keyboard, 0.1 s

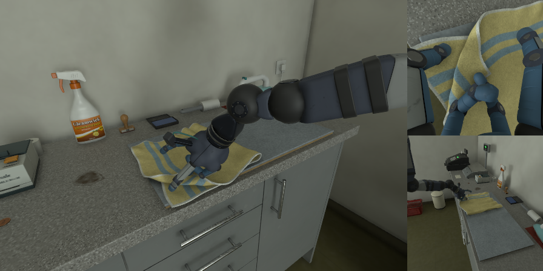R -57 317 440, -51 80 31, 52 0 86, 50, tips 0 -58 147, 86 0 147, 0 8 146, 21 0 94. Base. Camera 1267, -2 43 90, 100 5 0

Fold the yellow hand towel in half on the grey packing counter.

> a1 s2 q1
